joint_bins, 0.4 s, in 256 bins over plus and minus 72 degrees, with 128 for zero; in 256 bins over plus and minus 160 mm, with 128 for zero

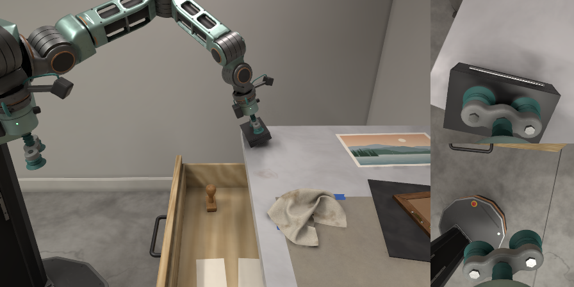R joints 140 5 58 102 41 -43 130, 459 19 1086, -2 15 -99, 91 -40 -8, 40. L joints 158 67 -6 94 51 1 158, 433 678 902, 21 29 -93, 81 -59 -1, 0. Torso joints 656. Camera 1083 -172 1426, -61 63 -48, 72 70 0

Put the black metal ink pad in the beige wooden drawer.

128 128 128 128 128 128 128 255 147 113 92 157 94 155 129 0 127
